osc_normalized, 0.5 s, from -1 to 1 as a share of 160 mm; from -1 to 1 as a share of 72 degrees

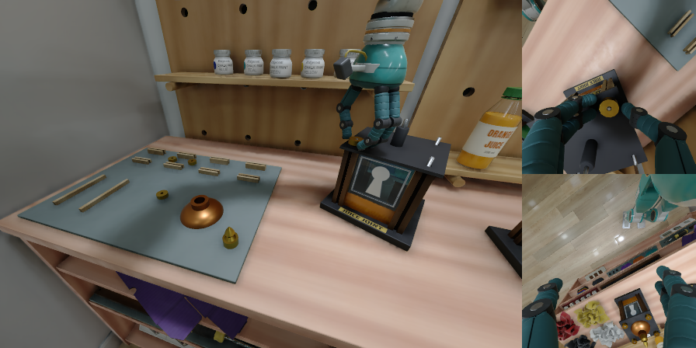R 270 -326 386, 0 0 -100, 0 100 0, 126, tips 0 -75 146, 12 74 147, -12 74 147. L 551 180 182, 0 0 -100, 41 91 0, 34, tips 0 26 145, 12 -25 146, -12 -25 146. Base. Head 45 32. Camera 171 63 317, 60 60 -53, 71 -71 0

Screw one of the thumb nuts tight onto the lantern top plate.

[0.000, 0.000, 0.000, 0.000, 0.000, 0.000, -1.00, 0.000, 0.000, 0.000, 0.000, 0.000, 0.000, 0.000, 0.000, 0.000, -0.002, -0.003, -0.002, 0.000, -0.001, 0.682, 0.63, 0.000, -0.036, 0.000, 0.000, 0.035, 0.000, 0.000, 0.035, 0.000, 0.000, 0.000, 0.000, 0.000, 0.000]
